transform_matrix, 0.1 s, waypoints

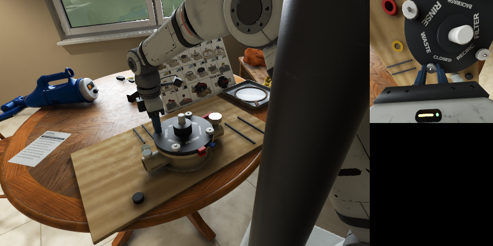R 182 576 124, -1 1 -100, -59 -81 0, 24. Base. Camera -214 145 529, 64 51 -57, 56 -82 -10
matrix: 0.810 -0.587 -0.006 0.182 -0.587 -0.810 0.009 0.576 -0.010 -0.004 -1.000 0.124; gripper: 0.024
base: 0.000 0.000 0.000

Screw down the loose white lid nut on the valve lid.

matrix: 0.808 -0.589 -0.006 0.182 -0.589 -0.808 0.007 0.574 -0.009 -0.002 -1.000 0.125; gripper: 0.039
